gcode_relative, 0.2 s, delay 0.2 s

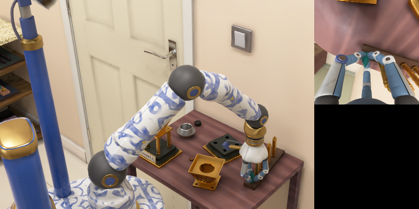R 547 4 41, 0 1 -100, 94 34 0, 8, tips 0 -14 146, 8 5 146, -11 7 146. Camera -175 -1080 1171, 29 79 -54, 92 -38 -5

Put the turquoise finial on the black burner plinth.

G91 G1 X-11.4 Y13.7 Z17.5 A0.0 B0.0 C0.0 S0.0
M100 (thumb) 0.0 2.2 -1.0
M100 (index) -1.0 -0.6 -0.4
M100 (middle) 2.1 -2.3 -1.9
